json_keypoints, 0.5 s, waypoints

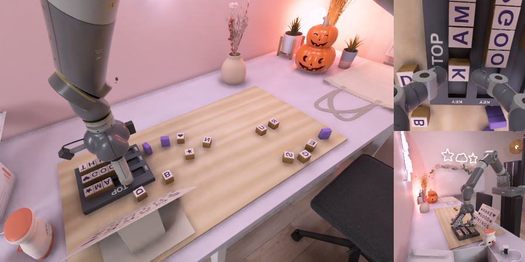R 666 171 53, 3 -1 -100, 99 -12 3, 31, tips 0 -29 176, 30 119 162, 0 26 178, -30 120 161. Base. Camera 244 214 510, 61 -44 -66, -62 -78 -5
{"arm": {"points": [662.0, 172.4, 173.3, 640.3, 174.4, 52.6, 691.2, 168.2, 54.2], "thumb": [0.0, -28.6, 176.0], "index": [30.3, 118.9, 161.6], "middle": [0.0, 26.1, 178.0], "ring": [-30.3, 120.3, 161.0]}, "base": [0.0, 0.0, 0.000]}

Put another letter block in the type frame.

{"arm": {"points": [646.4, 76.3, 205.5, 626.0, 84.5, 84.6, 674.8, 63.9, 86.6], "thumb": [0.0, -28.7, 175.9], "index": [30.3, 124.9, 156.7], "middle": [0.0, 27.2, 178.1], "ring": [-30.3, 125.3, 157.0]}, "base": [0.1, 0.0, 0.000]}
